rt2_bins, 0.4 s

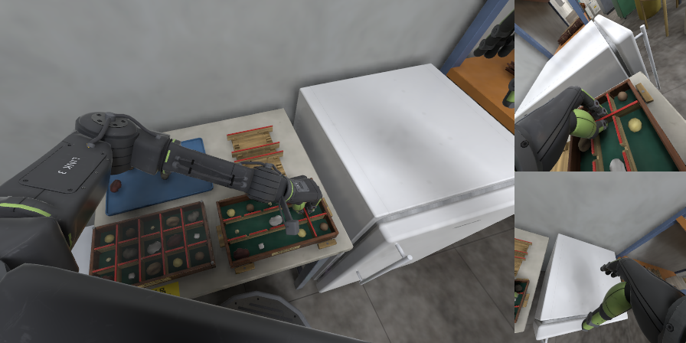R 471 -260 443, 0 0 -100, 100 0 0, 96, tips 15 -12 123, 21 106 124, 4 106 125, -13 107 122, -28 104 102. L 406 -55 31, 4 -9 -100, -56 82 -9, 0, tips 15 -38 124, 24 -51 126, 7 -53 124, -11 -43 56, -22 -42 51. Base. Head 12 56. Camera 92 13 658, 54 11 -83, 20 -98 0

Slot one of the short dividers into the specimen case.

0 128 128 128 128 128 128 0 128 128 128 128 128 128 128 128 128 128 128 128 128 128 128 128 127 132 128 128 128 255 124 152 138 132 114 134 129 117 133 128 128 128 128 128 128 128 128 128 128 128
